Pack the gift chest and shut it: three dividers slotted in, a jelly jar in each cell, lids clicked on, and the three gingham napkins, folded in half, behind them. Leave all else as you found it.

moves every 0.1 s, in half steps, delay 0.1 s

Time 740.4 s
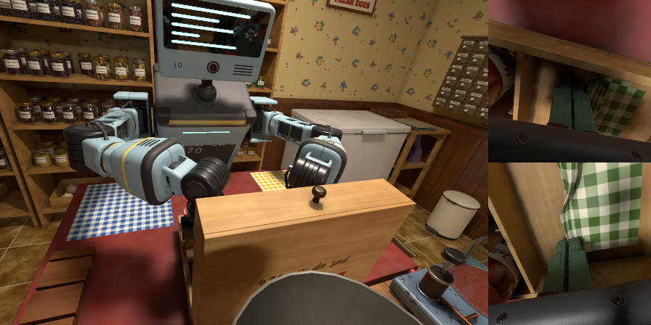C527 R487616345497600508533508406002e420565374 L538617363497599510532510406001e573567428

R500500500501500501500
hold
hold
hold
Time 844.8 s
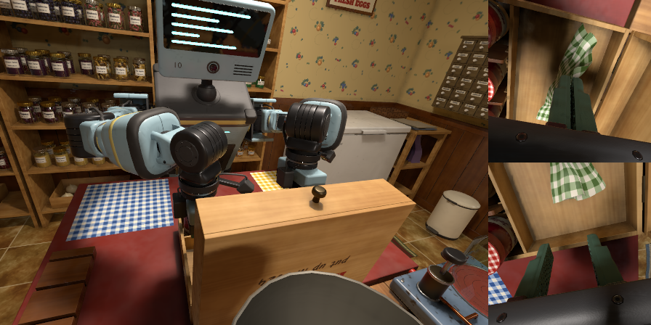C527 R486597337500600500533500405040e421557375 L536588353505599487532487406002e567554427

hold
hold
hold
hold
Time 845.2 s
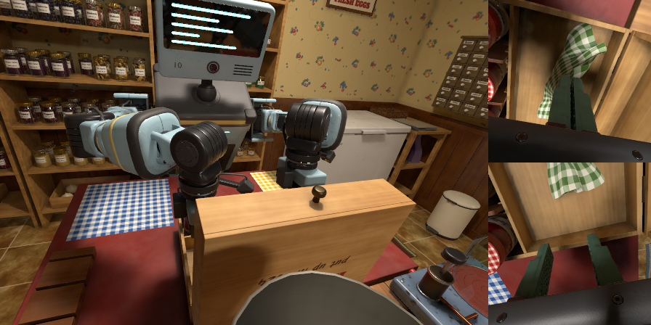C527 R486597337500600500533500405040e421557375 L536588353505599487532487406002e567554427

hold
hold
hold
hold
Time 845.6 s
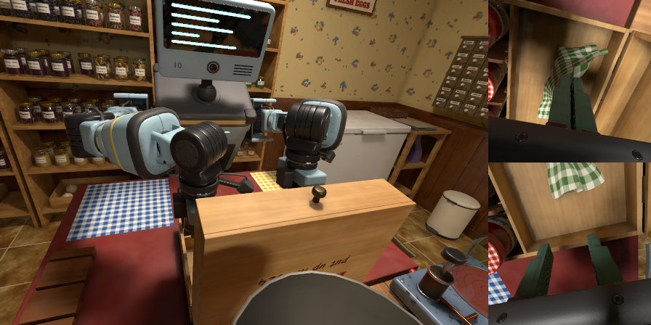C527 R486597337500600500533500405040e421557375 L536588353505599487532487406002e567554427

hold
hold
hold
hold
hold
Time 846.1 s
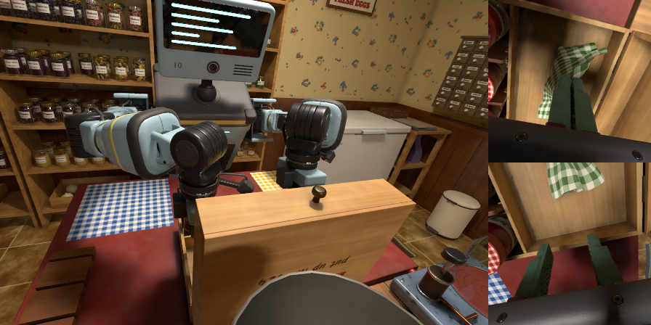C527 R486597337500600500533500405040e421557375 L536588353505599487532487406002e567554427

hold
L500488500496500499500
L499474501493500499500
L499458504490500496500
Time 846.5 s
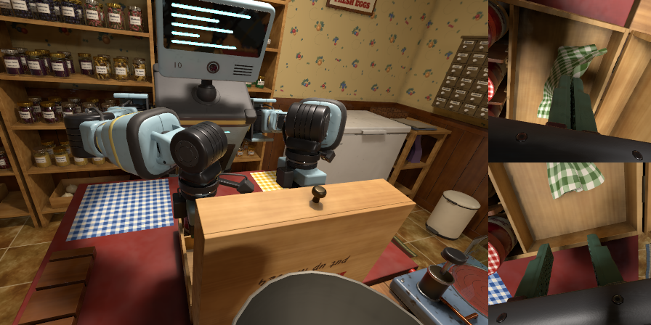C527 R486598337500600500533500405040e421557375 L536587353505599486532485407002e567554427

L499444504486500495500
L497430506483500495500
L499424507481500494500
L499422507480500492500
